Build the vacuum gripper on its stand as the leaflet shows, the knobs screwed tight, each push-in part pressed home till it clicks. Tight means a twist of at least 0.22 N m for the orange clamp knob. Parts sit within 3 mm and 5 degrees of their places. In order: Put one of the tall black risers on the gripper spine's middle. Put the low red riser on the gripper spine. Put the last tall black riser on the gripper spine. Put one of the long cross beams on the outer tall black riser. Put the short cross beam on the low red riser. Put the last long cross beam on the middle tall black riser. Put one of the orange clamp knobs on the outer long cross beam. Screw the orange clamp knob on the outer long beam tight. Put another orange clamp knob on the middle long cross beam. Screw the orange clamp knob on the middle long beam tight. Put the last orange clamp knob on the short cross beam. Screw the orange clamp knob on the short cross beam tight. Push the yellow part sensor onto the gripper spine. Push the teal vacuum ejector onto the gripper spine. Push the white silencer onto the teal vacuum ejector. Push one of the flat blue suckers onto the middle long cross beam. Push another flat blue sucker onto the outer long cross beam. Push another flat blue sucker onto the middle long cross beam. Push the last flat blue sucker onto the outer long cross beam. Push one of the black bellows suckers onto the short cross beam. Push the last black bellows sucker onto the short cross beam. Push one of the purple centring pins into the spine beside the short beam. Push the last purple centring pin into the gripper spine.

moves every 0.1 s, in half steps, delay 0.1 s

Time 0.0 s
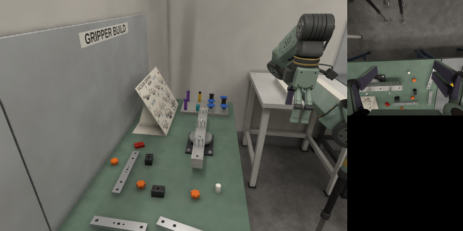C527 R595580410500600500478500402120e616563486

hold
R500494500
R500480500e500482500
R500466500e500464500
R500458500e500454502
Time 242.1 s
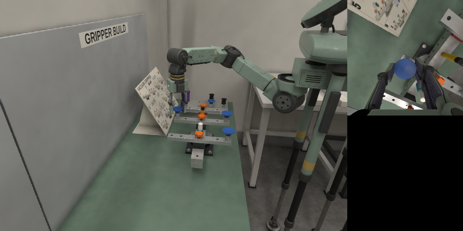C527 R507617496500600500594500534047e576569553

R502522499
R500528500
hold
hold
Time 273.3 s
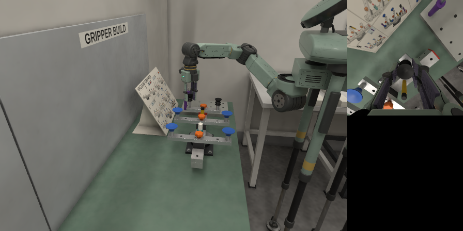C527 R524617534500600500582500558032e604570574

R500520500
R502520499
R502522499
R500526500
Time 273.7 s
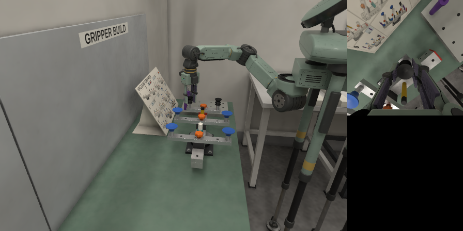C527 R524620534499600500582501558032e604571575

hold
hold
R500516500
R500508500
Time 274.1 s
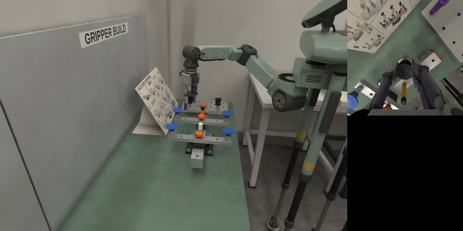C527 R524620534499600500582501558032e604571575

R500502500
R499496498
R499494498
hold
hold
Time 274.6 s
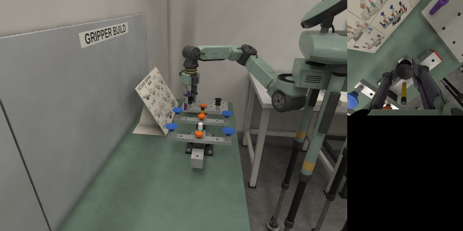C527 R524620534499600500582501558032e605571575

R500494500501500497515
hold
hold
hold
R500502500
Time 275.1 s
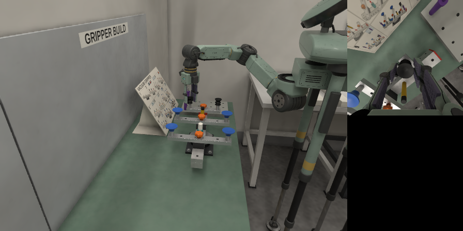C527 R524619534500600500582500558047e604570574

hold
R500492500
R500478500
R500458500
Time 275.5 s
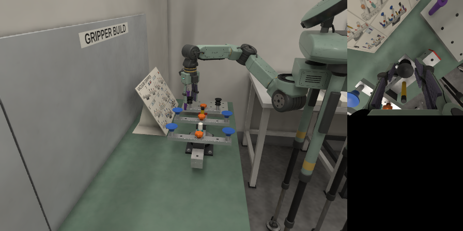C527 R524618534500600500582500558047e604570574

R499436504e498482490
R501430525500498500497
R501442555
R503468586500496500500
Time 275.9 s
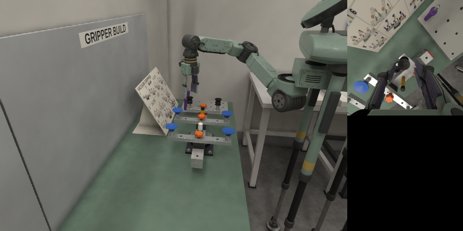C527 R524605539500600500581500558044e605566572

R503490609500496500500
R504506622500494500500
R503514626500494500500
R504516624502494499500
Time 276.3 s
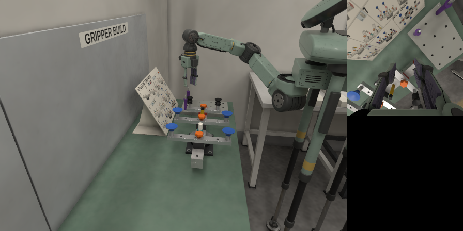C527 R525604563500600499579501561044e611569576

R504518622502494499500
R504518622
R503520620502496499500
R504524622503494501500
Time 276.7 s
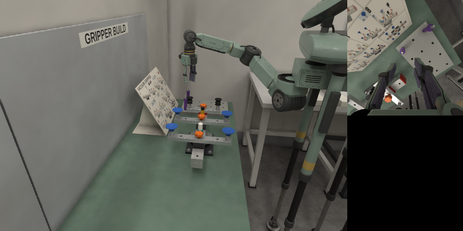C527 R526608588500600499577500564044e612574579

R503528620503494501500
R503534614503494501500
R502540599
R501544574502496499500
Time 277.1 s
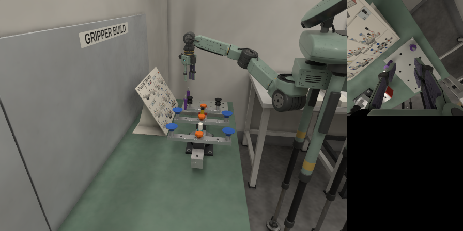C527 R527614609500600499574500567044e609577579

R499548545
R497542522
R499534509503500501500
R499520503
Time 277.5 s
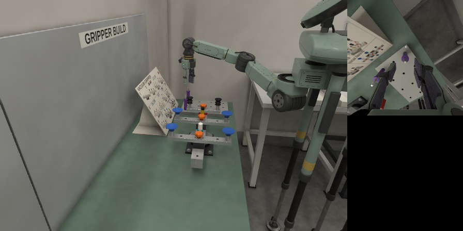C527 R527623617501600499573500568044e606582580

R500508500
hold
hold
hold
R499514498
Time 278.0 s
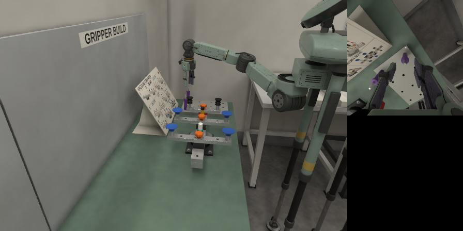C527 R527624617500600500573500568044e607583580

R501530496
R501550497
R500560500
R500568500
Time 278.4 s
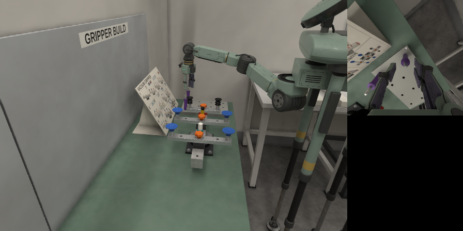C527 R527632617500600500573500568044e609586582

R500568500
R500562500
R500556500
R500538500
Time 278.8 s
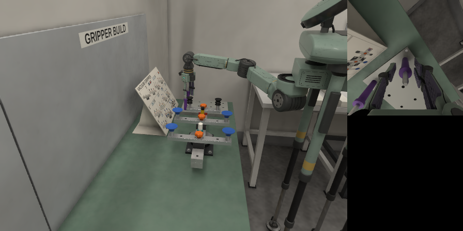C527 R527646617500600500573500568044e611594584

R500524500
R500512500
hold
hold
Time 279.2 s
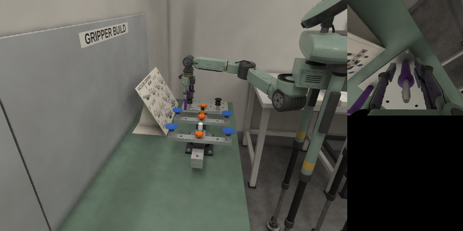C527 R527650617500600500573500568044e611595584

R500498500500500500460
R500498500500500500460
R500500500500500500460
R500500500500500500460
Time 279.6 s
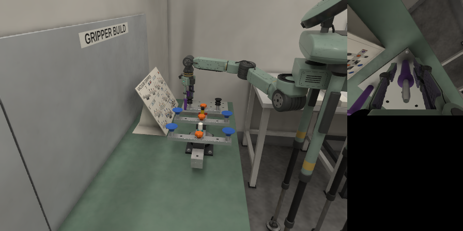C527 R527650617500600500573500568033e611595584

hold
hold
hold
hold
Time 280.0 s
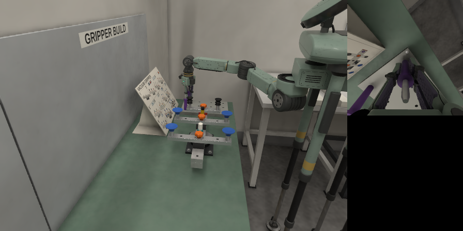C527 R527650617500600500573500568018e611595584

hold
hold
R500490500
R500480500
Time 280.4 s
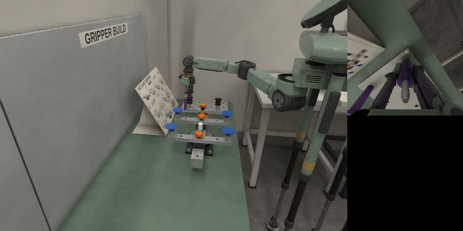C527 R527649617500600500573500568018e611595584

R500468500
R502458495
R507442472
R514430444500498500500
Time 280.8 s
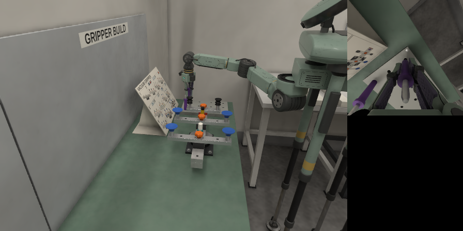C527 R527642616500600500573500568018e611592584

R523428415500494500500
R528436396497494499500e542472504
R531446385497494499500
R531454380497494499500
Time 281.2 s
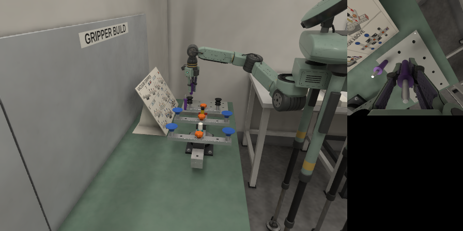C527 R533627595499600501571500571018e621584584

R533460380497492499500
R534462377497492499500
R534468375497494499500
R532474376497494499500
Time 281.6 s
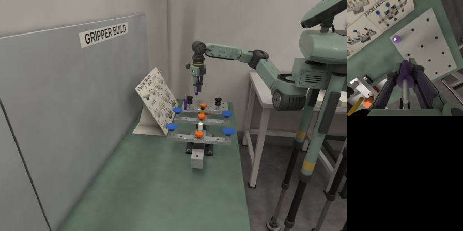C527 R539620573499600501568500574018e626579584

R530484383497494499500
R527496399497494499500
R520516425497496499500
R512534451
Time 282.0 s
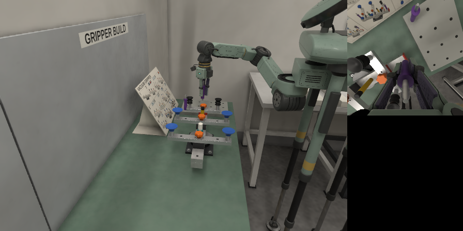C527 R545619549499600501565500576018e627575582

R505536477497498499500
R501528491
R501514497
hold
